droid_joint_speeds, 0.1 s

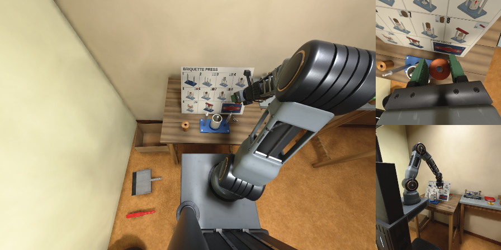R joints 23 15 128 63 23 83, 475 -106 1032, 51 16 -85, 31 -95 1, 46. Torso joints 584. Base. Head 0 62. Camera 4 166 1593, 47 0 -88, 0 -100 0

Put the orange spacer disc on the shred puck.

[-0.49, -0.35, 0.64, 0.91, -0.35, -0.53, 0.59, 0.000, 0.000, 0.000, 0.00, 0.00, 0.00]
